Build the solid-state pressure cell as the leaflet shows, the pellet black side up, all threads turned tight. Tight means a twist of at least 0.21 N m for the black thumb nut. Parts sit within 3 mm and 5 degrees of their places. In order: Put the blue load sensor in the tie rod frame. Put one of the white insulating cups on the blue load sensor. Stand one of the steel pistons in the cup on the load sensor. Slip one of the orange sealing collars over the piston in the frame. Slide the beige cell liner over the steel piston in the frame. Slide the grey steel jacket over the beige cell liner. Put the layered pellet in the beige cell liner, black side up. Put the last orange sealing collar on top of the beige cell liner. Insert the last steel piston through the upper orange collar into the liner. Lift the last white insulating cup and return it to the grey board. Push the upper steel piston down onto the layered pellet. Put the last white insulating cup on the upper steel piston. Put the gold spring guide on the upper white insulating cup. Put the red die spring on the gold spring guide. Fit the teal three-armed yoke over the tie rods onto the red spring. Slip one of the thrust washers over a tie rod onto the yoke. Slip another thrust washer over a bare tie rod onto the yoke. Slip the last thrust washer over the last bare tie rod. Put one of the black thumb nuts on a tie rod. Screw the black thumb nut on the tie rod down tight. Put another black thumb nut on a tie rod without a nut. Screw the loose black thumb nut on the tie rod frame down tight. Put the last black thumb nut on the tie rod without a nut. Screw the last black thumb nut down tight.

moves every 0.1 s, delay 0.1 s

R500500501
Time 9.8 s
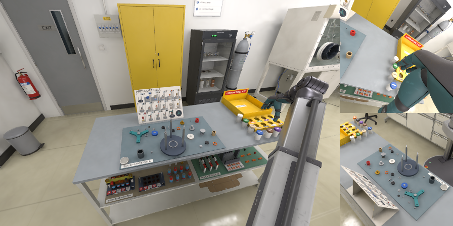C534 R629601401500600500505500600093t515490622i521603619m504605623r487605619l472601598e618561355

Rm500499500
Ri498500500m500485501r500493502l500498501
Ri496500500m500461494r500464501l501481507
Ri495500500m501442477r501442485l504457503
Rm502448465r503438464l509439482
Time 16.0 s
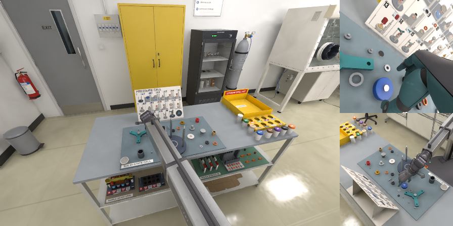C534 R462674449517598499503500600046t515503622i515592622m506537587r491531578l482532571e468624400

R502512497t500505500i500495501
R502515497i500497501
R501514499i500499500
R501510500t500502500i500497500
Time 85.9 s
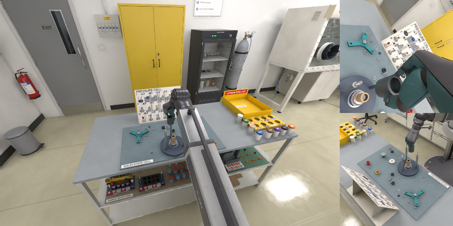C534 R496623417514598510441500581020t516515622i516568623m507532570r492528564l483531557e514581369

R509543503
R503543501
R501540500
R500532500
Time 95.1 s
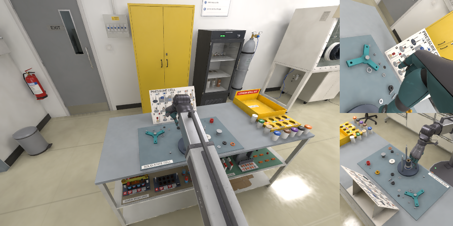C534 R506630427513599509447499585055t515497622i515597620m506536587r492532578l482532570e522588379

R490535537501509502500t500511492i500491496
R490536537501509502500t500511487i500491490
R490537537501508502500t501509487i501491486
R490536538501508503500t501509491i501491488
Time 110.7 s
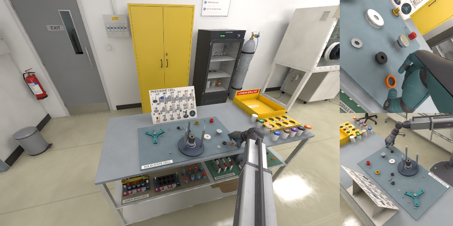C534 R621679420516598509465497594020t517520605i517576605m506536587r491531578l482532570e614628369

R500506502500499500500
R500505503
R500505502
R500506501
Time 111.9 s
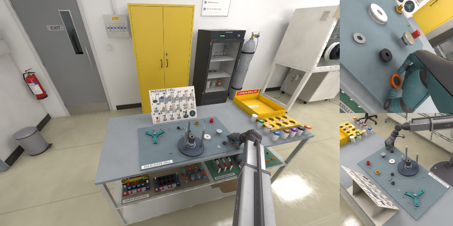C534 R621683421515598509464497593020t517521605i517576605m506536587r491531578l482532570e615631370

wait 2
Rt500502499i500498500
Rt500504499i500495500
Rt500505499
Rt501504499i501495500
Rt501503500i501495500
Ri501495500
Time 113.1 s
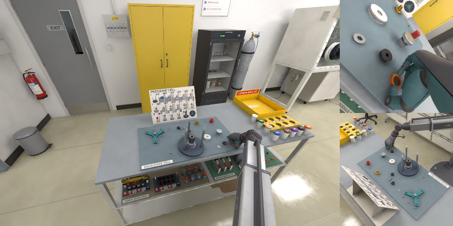C534 R621683421515598509464497593011t517526604i517569606m506536587r491531578l482532570e615631370

Rt500504499i501495498l502499496
Rm500498496r500499496l502499496
R501501501m500498496r500499496l501499496
Rm501498496r500499496l501499496
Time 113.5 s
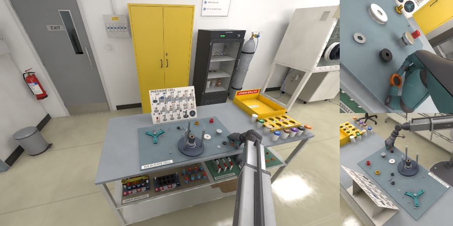C534 R621683421515598509464497593009t517526604i518567605m506534582r492530575l483531566e615631370

R500501500m501499496r500499496
Rm500499496r500499496l501500498
R500502501
Rm500500497r500500496l500501499
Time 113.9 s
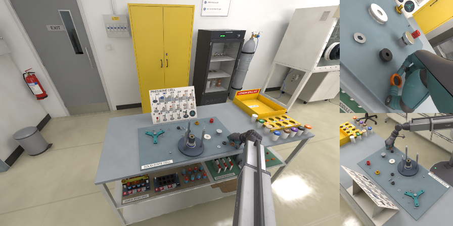C534 R621683421515598509464497593008t517527604i518567605m507532577r492529570l483530561e615632370

hold
hold
R500489501
R499476501m500500499r500500497l501500500
R493464500
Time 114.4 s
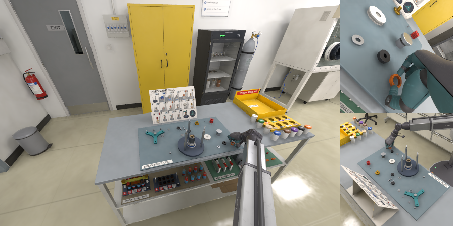C534 R620678421515598509464497593008t517527604i518567605m507533575r492529568l483531560e614627370

R485458499500501500500
R474459499
R465463499
R460467499500501500500
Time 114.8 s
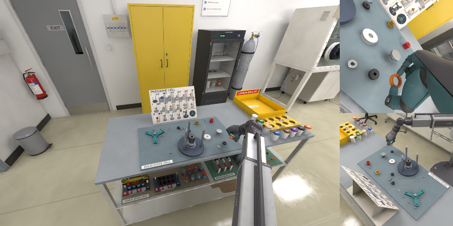C534 R610660420516598509465497594008t517527604i518567605m507533574r492529567l483531559e605613369

R457469498
R457470498500501501500
R458470499500501501500
R458470499
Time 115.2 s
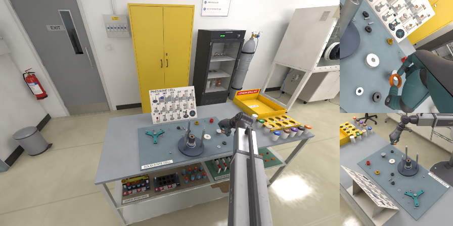C534 R591647419516598509467497594008t517527604i518567605m507533574r492529567l483531559e589601366

R458470498499501500500
R458470498
R457471499500501501500t501504498i500497500
R456472499500501501500
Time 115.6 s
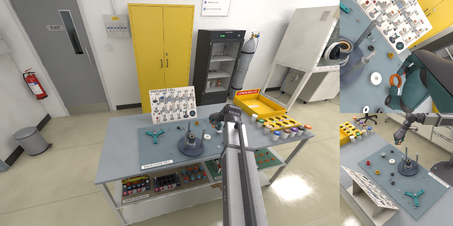C534 R572633418516598508469497595008t517527604i518567605m507533574r492529567l483531559e572590365

R455475498
R453479498
R453486498500501501500
R461505499
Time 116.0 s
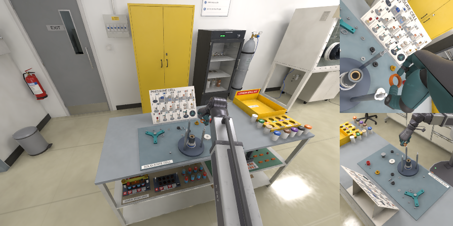C534 R552624417516598508470497595008t518527604i517568606m507533574r492529567l483531559e555583364

R471526499
R483539500
R493543500
R499543500
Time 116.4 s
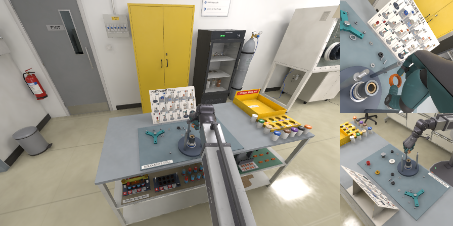C534 R543639416516599507470498595008t518527604i517568606m507533574r492529567l483531559e548595363

R501542500500500500500
R501532501
R501522501
R501512500
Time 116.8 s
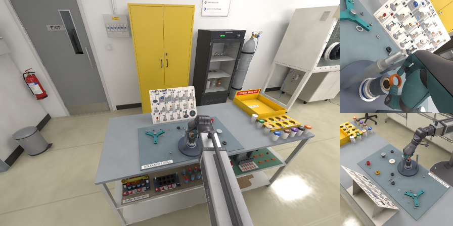C534 R543653416516598507470498595008t518527604i517568606m507533574r492529567l483531559e548607362

hold
hold
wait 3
R502499501
hold
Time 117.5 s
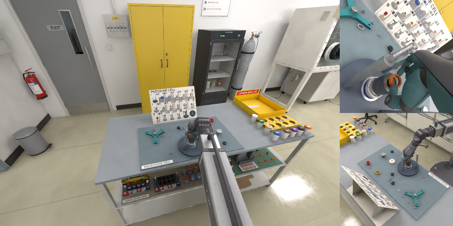C534 R543654416516598507470497595008t518527604i517568606m507533574r492529567l483531559e548607362

R502500501
hold
hold
hold
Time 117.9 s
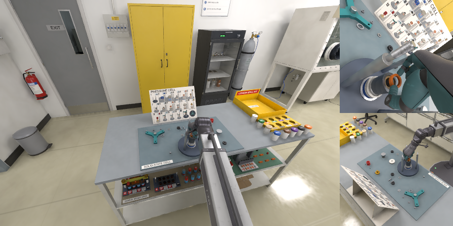C534 R544654416516598507470497595008t518527604i517568606m507533574r492529567l483531559e548607362

R500501501
R500501501499500501500
R500502501498500502500t499503498i501496498
R501502500
R501502500499500501500
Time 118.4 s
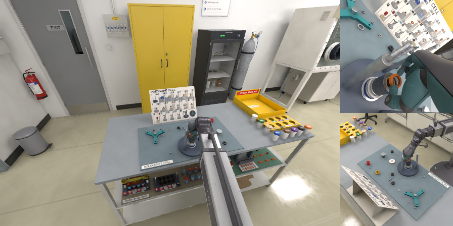C534 R543655416514599506470499595008t517527604i518568605m507533574r492529567l483531559e549608363

R501501501499500501500
R501501501498500501500
R501502501498500502500
R500503501
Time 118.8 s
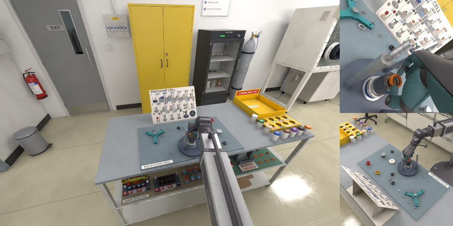C534 R543655416512599503470500595008t517527604i518568605m507533574r492529567l483531559e550608364

R500503500499500501500
R501504500
R501505501
R501506501
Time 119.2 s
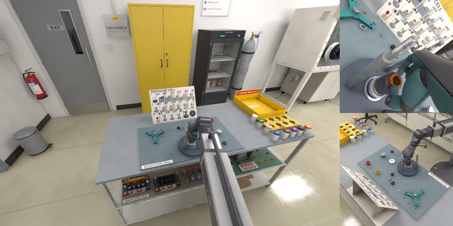C534 R543657416511599503470501595008t517527604i518567605m507533574r492529567l483531559e550609365

R501506500
R501499500
hold
hold
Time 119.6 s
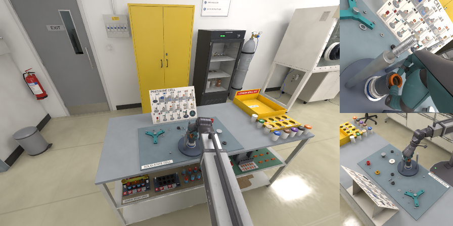C534 R543657416511599503470501596008t517527604i518568605m507533574r492529567l483531559e550609365

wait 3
Rt500501499i500498499r500500499
Rt500501500i500499500r500500499l500500501
R501499501t500499500i500501500r499500500l499500500
R501497501r499500500l501500500
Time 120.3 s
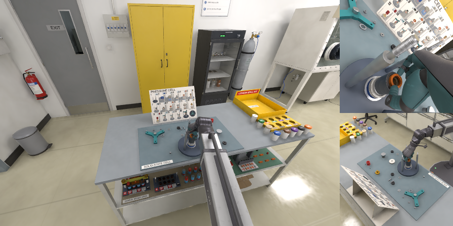C534 R543657416511599503470501595008t517527604i518568605m507533574r492529567l483531559e550609365

R501488500t500498500i500501500r500500499l501500500
R500478500i500501500r501500500l501500500
R500464501t500499500m500500501r500500501l500500502
R501455501m500502507r500500504
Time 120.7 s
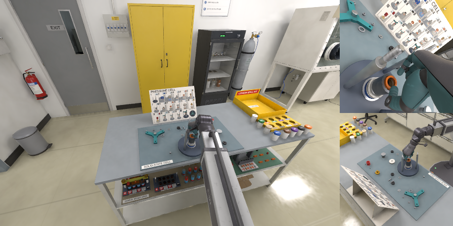C534 R543650416511599503470501595011t517525604i518569605m507533574r492529568l483531559e550601365

R501451501i500501500m499503509r499501507l499501508
R501454501m499503509r499501506
R501465501m499502506r499502506l500502507
R501476500m500501503r500501503l500501502
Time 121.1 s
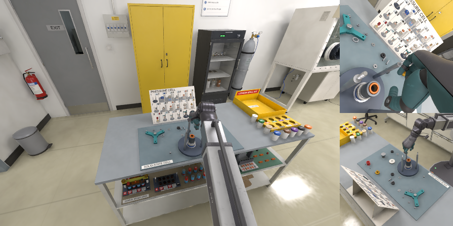C534 R543629416511599503470501595013t517525604i518570605m506535583r491530575l482531566e550585366

R501488500m500501502r500501502l500501502
R501497501i499500500m500501502l500500502
Rl500500503
Rm500500501l500500502
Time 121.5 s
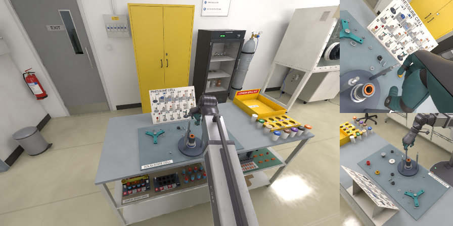C534 R543625416511599503470501595013t517525604i517571605m506536587r491531578l482532570e550582366

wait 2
Rt500499501i500501502
Rt501495506i499508509
Rt501483515i498520514
Rt501473516i499526511
Rt498471511i500521505
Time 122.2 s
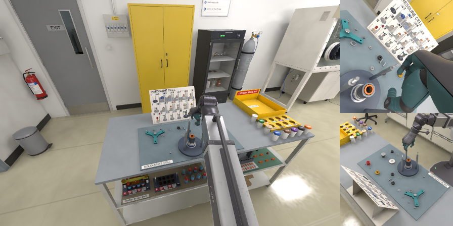C534 R543625416511599503470501595029t518516614i515584617m506536587r491531578l482532570e550582366

Rt498481504i500514500
Rt499489501i500507499
Rt500496500
Rt499498500
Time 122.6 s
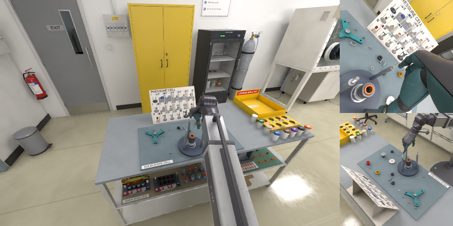C534 R543625416511599503470501595063t517491622i516603619m506536587r491531578l482532570e550582366

R504496502t498505500i500498501
R510489506t499509500i500494502
R521490511500499500500t499512500i500491503
R533498517500497500500t500511500i500492502
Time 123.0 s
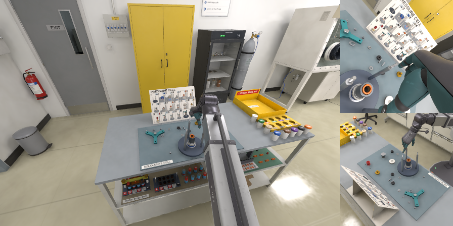C534 R546622418511599503470501595056t515496622i516600620m506536587r491531578l482532570e554579368

R540510521500496500500t500505500i500492502
R541520521501495499500t500504500i500497501
R540526521501494499500t500503500
R539528520501494499500i500497501
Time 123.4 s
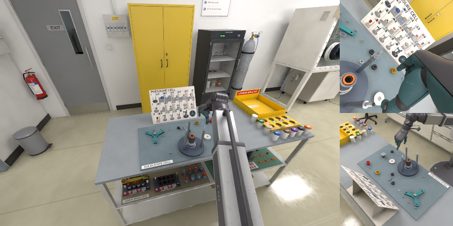C534 R562627426512599504464501593045t515504622i516592622m506536587r491531578l482532570e570585377

R538529519501493498500t500499500i500498500
R537530518501493498500t500504500i500493501m500499498r500499497l501500499
R537530519501494499500t499500500i499498500m500501500r500499500l500500501
R537530519501494499500t500501500i500497500m500501500r500500499
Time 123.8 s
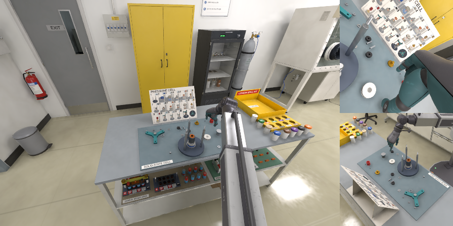C534 R581642436513599506453500588039t515507622i516587623m506536586r491531577l482532569e585596386

R536529518501493499500t500507500i500494501m500499497r500499497l501500499
R536530518501493499500t500500499i500500501m500500501r500501500l500501501
R533532517501494499500t500499500i500502500m500500501
R528533515501495499500
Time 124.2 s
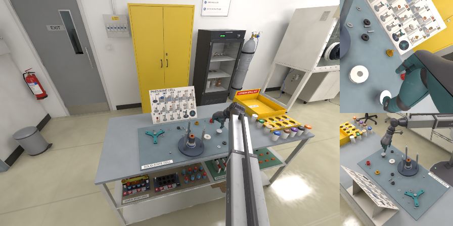C534 R595654443513599509445500584035t515510622i516585623m506536585r491531577l482532569e600608395

R519530510501497499500
R510524505l501500501
R503515501
R500506500
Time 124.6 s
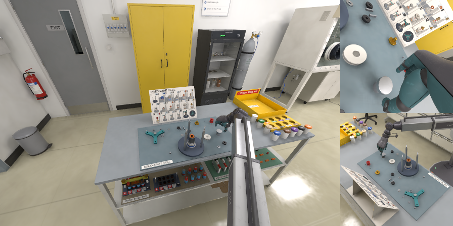C534 R602666446514599510442500582040t515507622i516587623m506536587r491532578l482532570e606617397

R500501500
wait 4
R499500500
hold
hold
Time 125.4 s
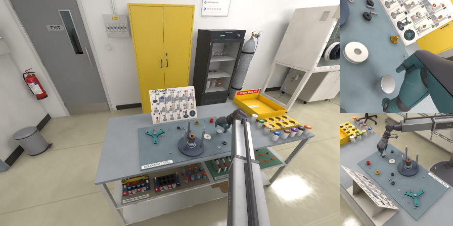C534 R601667446514599510442500582040t515507622i516587623m506536587r491532578l482532571e605617397

hold
R499504502t500503500i500497500
R498509503t500505500i500496501
R498511503500499499500i500495501
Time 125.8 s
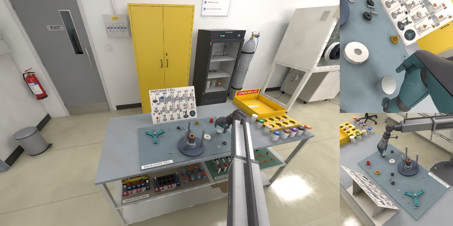C534 R601668447514599510442500582037t515509622i516585623m506536587r491532578l482532571e605619398

R499510501i500494500
R500508500500500500500i499495500
R501505500
Rt500502500i500496500
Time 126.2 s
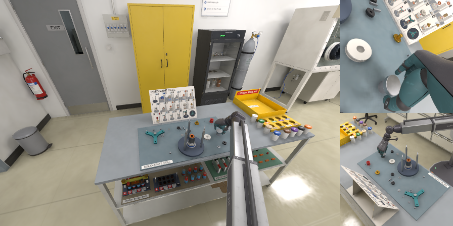C534 R601672447514598510442500581031t515512622i515579623m506536587r491532578l482532571e605622398

Rt500503500i500495500
Rt500504500
Rt500504500i500495500
Rt500504500i500495500
